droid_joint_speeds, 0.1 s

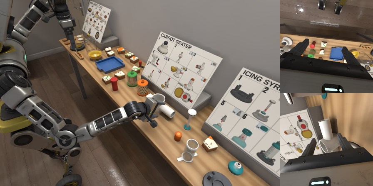R joints 29 41 3 75 56 -58 -114, 612 -464 939, 81 13 -57, -57 -9 -82, 70. L joints 125 14 -84 91 -55 102 -97, 342 -2 1195, 0 0 -100, 0 100 0, 110. Torso joints 410. Base. Camera 238 -893 1558, 38 64 -67, 86 -51 0

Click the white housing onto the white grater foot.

[0.26, -0.15, -0.18, -0.41, -0.05, 0.16, -0.18, 0.36, -0.01, 0.00, 0.00, -0.02, 0.00, 0.00, -0.01, 0.00, -0.001, 0.000, 0.000, 0.00]
